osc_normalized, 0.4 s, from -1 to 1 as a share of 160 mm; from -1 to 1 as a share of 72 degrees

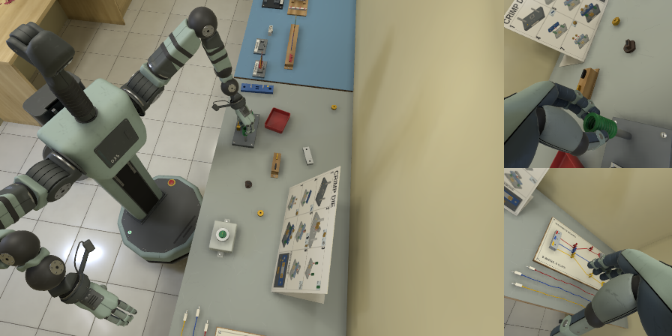R 479 -343 386, 0 0 -100, 100 0 0, 81, tips 13 -10 103, 18 89 104, 3 90 105, -11 90 102. L 349 406 106, 0 -3 -100, -98 22 -1, 18, tips 13 -23 104, 20 -53 105, 5 -53 105, -8 -36 47. Base. Camera 800 -204 1241, -26 37 -89, 83 55 -1

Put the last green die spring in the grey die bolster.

[0.000, 0.000, 0.000, 0.000, 0.000, 0.000, -1.00, 0.000, 0.000, 0.000, 0.000, 0.000, 0.000, 0.000, 0.000, 0.000, 0.000, 0.000, 0.000, 0.000, 0.002, -0.188, 0.000, 0.000, 0.000, 0.93, 0.000, 0.000, 0.000, 0.000, 0.000, 0.000, 0.000, 0.000, 0.000, 0.000, 0.000, 0.000, 0.000, 0.000, 0.000]
